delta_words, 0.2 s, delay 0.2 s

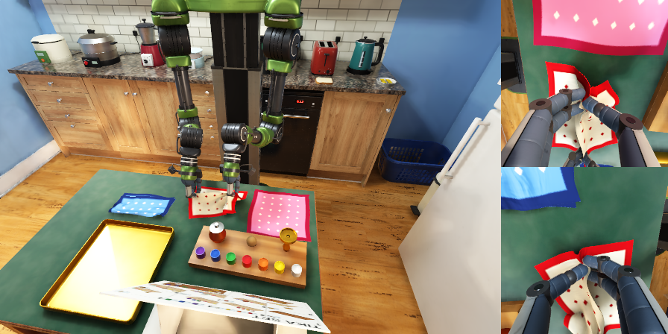R -225 697 684, 0 100 2, 17 -2 99, 0, tips 0 -4 140, 12 7 144, -12 7 144. L -69 674 670, 0 100 0, -17 0 -99, 0, tips 0 5 142, 12 -7 145, -12 -6 145. Base. Camera 1534, 0 63 78, 100 0 0

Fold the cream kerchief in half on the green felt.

R up 30 away 2 tipnear 1 open 1t500515492i500485493m500485493 L right 1 down 24 near 2 tipaway 0t500482489i500516492m500516492 B500500500
